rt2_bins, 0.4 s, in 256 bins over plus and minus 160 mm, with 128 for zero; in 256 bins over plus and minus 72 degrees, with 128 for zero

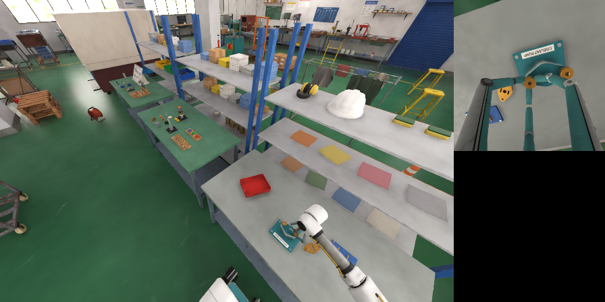R 544 -39 967, 0 0 -100, 75 66 0, 22, tips 0 -16 199, 16 9 199, -16 8 199. Base. Camera 37 50 1987, 50 50 -71, 71 -71 -1

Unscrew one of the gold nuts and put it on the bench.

0 128 129 128 128 128 218 245 128 128 128 128 128 128 128 128 128 128 128 128
